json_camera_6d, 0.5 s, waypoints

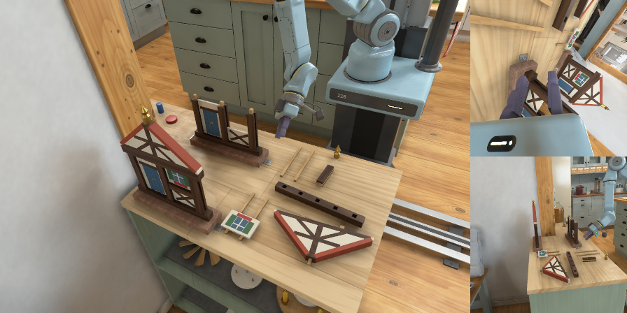R 141 -71 985, -31 95 -9, 15 -5 -99, 34. Base. Camera 716, -9 -74 -67
{"arm": {"position": [0.141, -0.071, 0.985], "rotation": [0.938, 0.320, 0.129, 0.152, -0.047, -0.987], "gripper": 0.034}, "base": [0.000, 0.000, 0.000]}

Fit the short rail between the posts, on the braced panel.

{"arm": {"position": [0.203, -0.026, 0.952], "rotation": [0.886, -0.020, 0.463, 0.440, 0.347, -0.828], "gripper": 0.034}, "base": [0.000, 0.000, 0.000]}
